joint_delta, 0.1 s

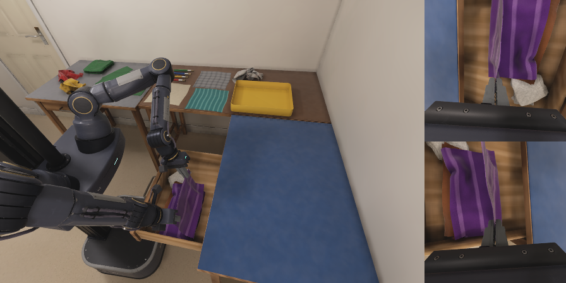R joints 9 52 5 113 12 -5 -114, 484 -122 833, 35 33 -88, 93 -4 35, 2. L joints 25 71 51 112 -110 62 -3, 479 68 850, 34 -7 -94, -94 4 -34, 2. Torso joints 575. Base. Camera 701 -415 1589, -13 68 -72, 99 14 -5

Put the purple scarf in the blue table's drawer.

R513511508513491478498499 L502508488520471501531502 B500500500
